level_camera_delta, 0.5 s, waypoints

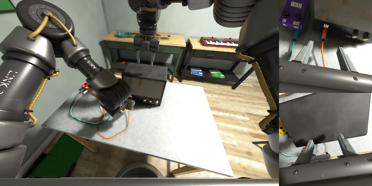R 29 244 454, -4 100 1, 97 4 -22, 60. L -71 451 352, 15 75 64, 97 0 -23, 60. Base. Camera 549, 0 72 69, 100 0 0

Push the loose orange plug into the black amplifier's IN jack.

R504494491499500496500 L501492487500500500500 B500500500
